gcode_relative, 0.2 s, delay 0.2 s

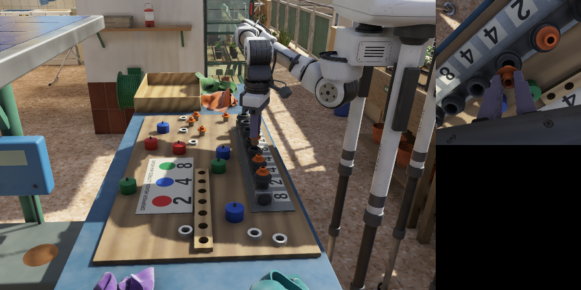R 501 161 141, 0 0 -100, 35 94 0, 16. Base. Camera 576 1125 548, 3 -91 -42, -100 -3 0

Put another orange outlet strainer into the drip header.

G91 G1 X-0.2 Y0.2 Z-9.0 A0.0 B0.0 C0.0 S10.3
